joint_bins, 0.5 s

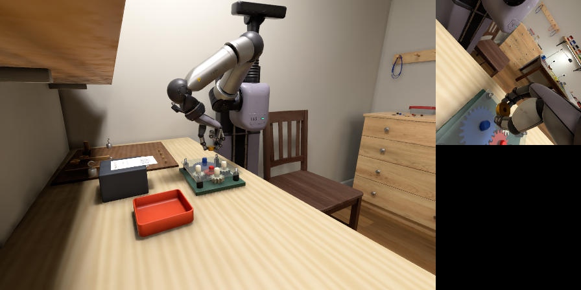R joints 132 -9 -58 113 -122 94 4, 332 -292 872, 0 0 -100, -7 100 0, 23, tips 13 22 104, 20 57 105, 5 57 105, -8 36 46. Torso joints 645. Base. Camera 945 -478 1043, -92 32 -25, 33 95 0

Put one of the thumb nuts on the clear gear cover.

130 135 180 74 97 121 139 25 128 128 128 128 128 128 128 128 128 128 128 128 127 128 128 128
